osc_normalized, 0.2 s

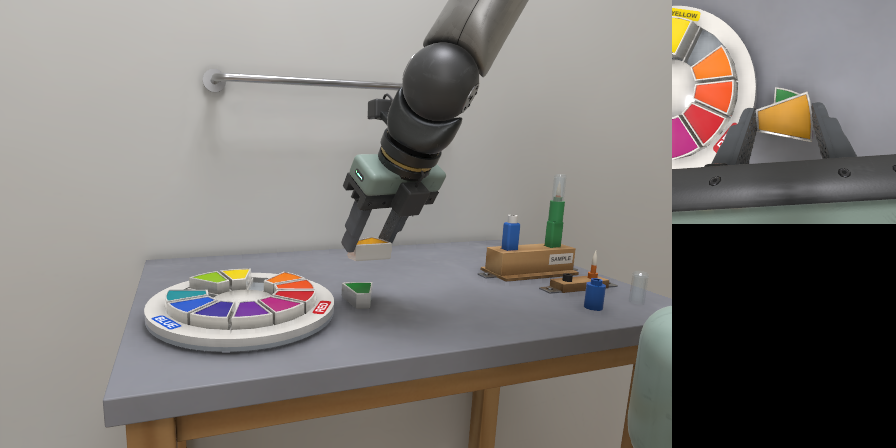R 487 228 875, 51 12 -85, 24 -97 0, 50. Camera -70 452 1009, 94 -30 -19, -30 -95 2

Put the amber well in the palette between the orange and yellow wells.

[0.153, 0.254, -0.030, -0.005, 0.005, 0.406, 0.28]
